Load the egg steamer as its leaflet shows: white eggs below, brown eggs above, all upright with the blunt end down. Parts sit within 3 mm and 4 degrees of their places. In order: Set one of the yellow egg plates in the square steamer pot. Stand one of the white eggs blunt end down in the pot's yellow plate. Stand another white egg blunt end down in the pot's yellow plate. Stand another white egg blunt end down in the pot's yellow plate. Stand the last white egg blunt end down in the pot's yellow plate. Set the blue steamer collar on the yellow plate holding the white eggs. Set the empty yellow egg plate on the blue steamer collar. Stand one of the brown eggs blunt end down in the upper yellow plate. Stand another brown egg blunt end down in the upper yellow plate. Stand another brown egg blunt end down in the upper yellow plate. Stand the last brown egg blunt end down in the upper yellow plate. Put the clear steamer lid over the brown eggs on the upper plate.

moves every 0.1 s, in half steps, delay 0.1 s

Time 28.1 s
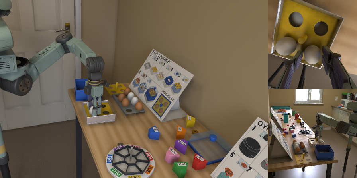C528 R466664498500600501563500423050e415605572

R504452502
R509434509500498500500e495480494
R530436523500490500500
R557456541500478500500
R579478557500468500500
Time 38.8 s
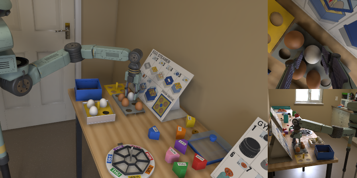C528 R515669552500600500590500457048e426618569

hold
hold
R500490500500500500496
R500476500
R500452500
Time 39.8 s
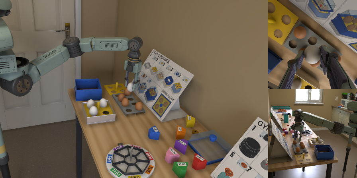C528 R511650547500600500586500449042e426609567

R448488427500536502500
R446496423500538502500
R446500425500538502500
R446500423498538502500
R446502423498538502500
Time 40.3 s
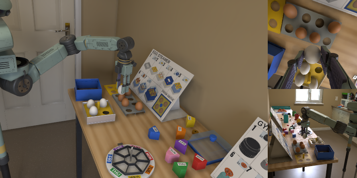C528 R498647528500600501565501424042e421607569

R448502425498536502500
R448506425500536500500
R448510425500534500500
R455514436498528502500
R468516453498516502500
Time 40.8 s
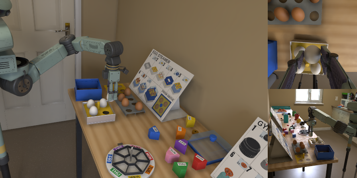C528 R484649507501600501536501407042e421607569

R482514474
R493508489500502500500e506510501
hold
R500500500
hold
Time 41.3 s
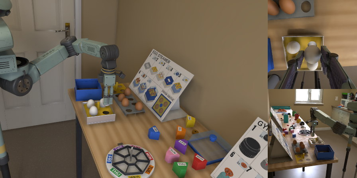C528 R482651504500600501533500406042e422609569

R500508500
R500520500
R500536500
R500546500
R500548500
R500538502
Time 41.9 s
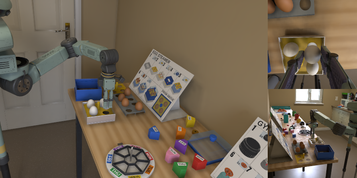C528 R482659504500600501533501406042e423613570

R500524500
R500518500
R500512500
R500506500
R500502500502500502500
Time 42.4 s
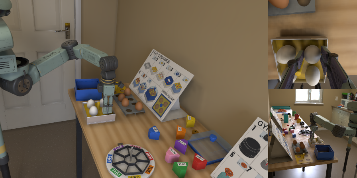C528 R482664504500600501533500406042e422614571

hold
hold
R500502500500500500510
R500502500500500500508
hold
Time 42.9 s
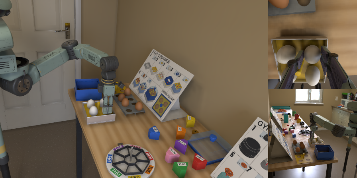C528 R482664504500600501533502406044e423614570

hold
R500490500
R500474500
R495454506
R489434515
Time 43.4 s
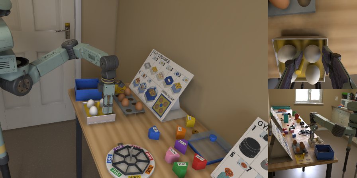C528 R482662504499600501533501406050e423613570

R475438538500502500500
R458456567498504500500
R444480585498504500500e407496548
R440492593500504500500e394492547
R438498593500504500500e394502541
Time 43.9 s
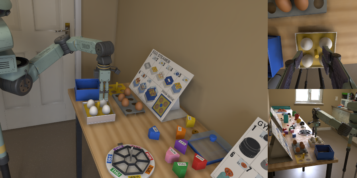C528 R474650516500600500531500405050e409609576

R438502595500504502500e394514537
R440508591500504502500e391500525
R447516584500504500500e398502517
R456522566500504500500e421514513
R470526546
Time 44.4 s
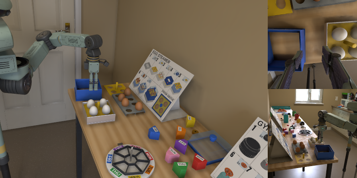C528 R458651539501600500528500404050e381609584

R484520525
R493510511
hold
hold
hold
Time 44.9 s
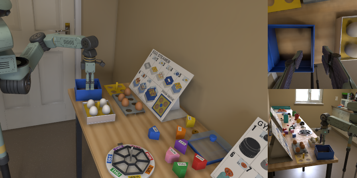C528 R453655546500600500527500404050e374613585

R500516498500500500478
R500532498
R500542498
R500540500502500500500
R498534500
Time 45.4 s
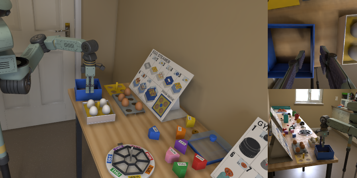C528 R453662546500600500527500404030e373616586

R500524500
R500512500
hold
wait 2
R500500500500500500472
hold
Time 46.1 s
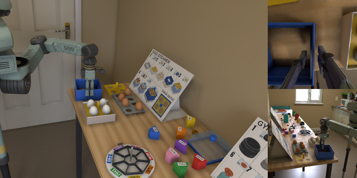C528 R453666545500600501527501404028e373617586

hold
hold
hold
hold
hold
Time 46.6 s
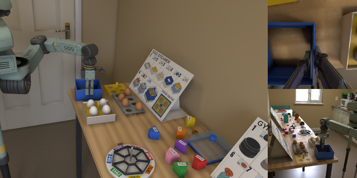C528 R453666545500600501527501404008e373618586

hold
R500490500
R500474502
R500446500
R500420500
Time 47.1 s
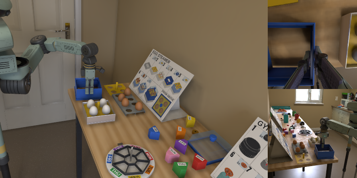C528 R453662546500600500527500404008e373615586

R507410485
R518412459500498500500
R530432430500496500500
R538460409500496500500
R543486399500496500500e587466471
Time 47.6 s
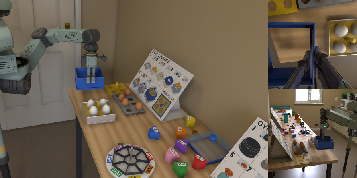C528 R457642536500600500529500404008e384601581

R545496396498496500500
R547500396498494500500
R545500396e602496461
R545500398500496498500e602506459
R543504401498496498500e590502454
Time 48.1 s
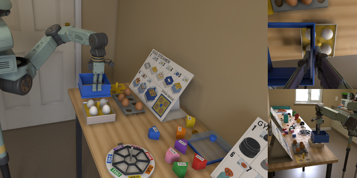C528 R470641508500600500532500405008e410598571

R535504419498496500500e578510459
R525506440e561520469
R515506463500498500500e538516481
R507504487
hold
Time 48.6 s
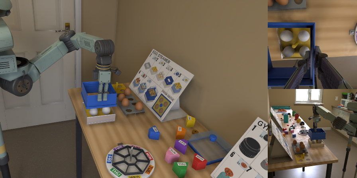C528 R477643492500600499535499406008e424600564

hold
hold
hold
R500514498
R500532498
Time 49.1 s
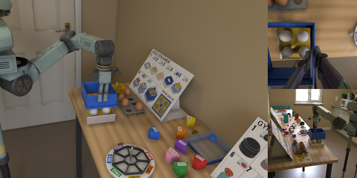C528 R477643492500600499535499406008e423600564

R500548500
R500552502500500498500
R500542500
R500528500
R500518500
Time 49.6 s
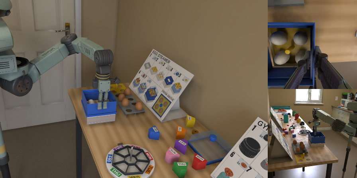C528 R477655492501600499535498406008e424605566

R500514500
R500508500
hold
hold
R500504500502500500540
R500504500502500500540
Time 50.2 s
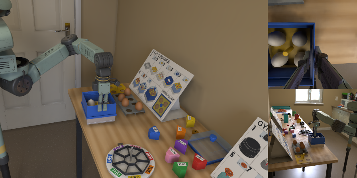C528 R477657492501600499535498406008e424605566

R500504500500500500540
R500500500500500500539
hold
hold
hold
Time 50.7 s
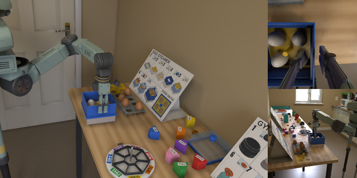C528 R477657492501600499535499406044e424605566

hold
hold
hold
R500490500
R500474500
R501454510500502500500
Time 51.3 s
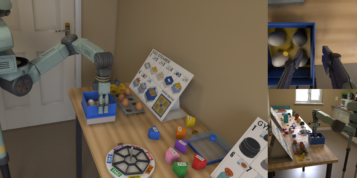C528 R477656492501600499535499406050e424605566

R504434526500504500500
R507438553500508500500
R513458581500516500500
R519480604500522500500
R520494614500524500500
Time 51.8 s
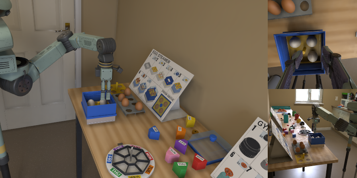C528 R479643505501600499527499404050e419602568

R518500614502526500500
R518500612502526500500e458506524
R521500610502524500500e460498519
R520500612502524500500
R519502610502526500500
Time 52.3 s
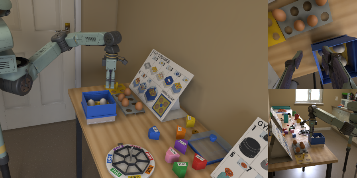C528 R484642535501600499505499400050e408606576

R518502612502526500500e473492508
R519500610502524498500e478486504
R518498612502524498500e486498505
R520506612502526500500
R521516610502526500500
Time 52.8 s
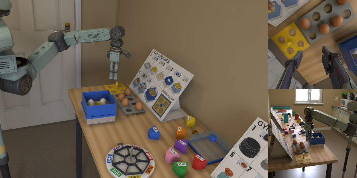C528 R488642567500600499480499402050e402608579

R518532598502524498500
R515554582502520498500e499518506
R511564559502514500500e498510504
R507554533502508500500
R503532514
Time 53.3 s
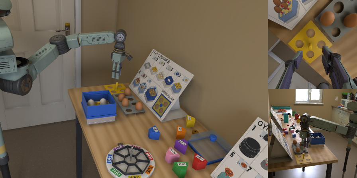C528 R491655586499600500465499406050e403612580

R502514504
hold
hold
hold
R500520500500500500479
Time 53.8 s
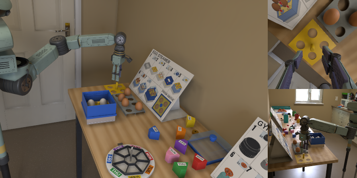C528 R491656586500600500465500406050e403613580

R500540500
R500556500
R502556500
R500546500
R500530500
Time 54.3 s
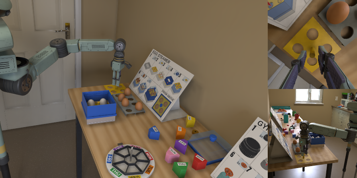C528 R491668586500600500465500406029e402619582

R500514500
R500504500
hold
hold
R500500500500502500479
hold
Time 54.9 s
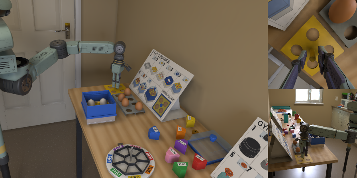C528 R491670586500600500465500406029e402620582

hold
hold
hold
hold
hold
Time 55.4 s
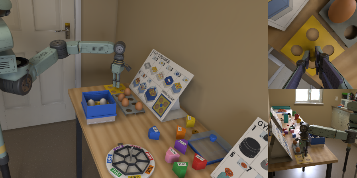C528 R491670586500600500464500407012e402620582

R500500500500498500495
R500490500
R500472500
R500446500
R500418500
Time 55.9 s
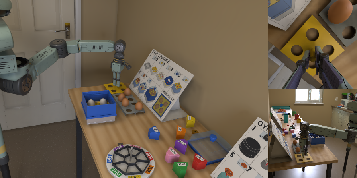C528 R491665586500600500465500406012e402617582

R497400490502502500500
R492396471
R487408447500502500500
R479430420
R473458399
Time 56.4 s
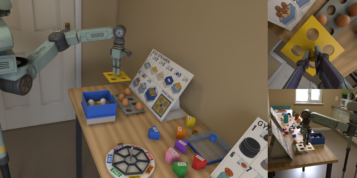C528 R489641576500600501464501407012e401605578

R469480391500502502500
R468494387498504502500
R470500387
R470502385
R470502385498502502500
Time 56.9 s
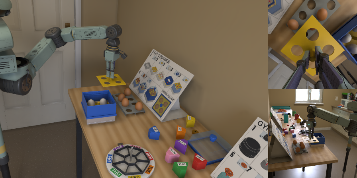C528 R481639547500600501462501407012e399600577

R468500385498504502500
R468500385
R470502387498502500500
R471504393498502500500e530490483
R476506408e541512490
